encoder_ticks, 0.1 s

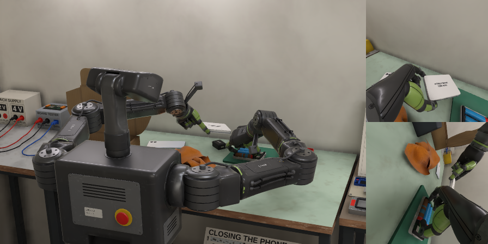R joints 85 42 -78 78 97 -49 -66, 646 -169 829, 57 -4 -82, 8 100 0, 35, tips 14 12 113, 15 81 113, 7 44 65, -10 41 57, -21 40 52. L joints 98 15 -90 75 51 -67 120, 681 -5 901, 39 -51 -77, -79 -62 0, 46, tips 14 -5 124, 15 -88 125, 6 -45 63, -10 -43 56, -22 -42 51. Torso joints 221. Base. Camera -1187 -653 1607, 88 34 -33, 35 -94 -3
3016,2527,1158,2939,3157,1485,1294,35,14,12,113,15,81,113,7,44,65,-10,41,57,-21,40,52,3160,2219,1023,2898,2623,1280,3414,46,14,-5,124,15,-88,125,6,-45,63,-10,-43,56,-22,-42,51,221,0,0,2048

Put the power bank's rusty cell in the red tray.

3018,2527,1159,2938,3157,1482,1294,20,16,25,110,17,68,110,7,44,63,-11,42,56,-21,41,52,3160,2219,1023,2898,2623,1280,3414,31,17,-34,121,17,-62,123,6,-45,63,-10,-43,56,-21,-42,51,221,0,0,2048
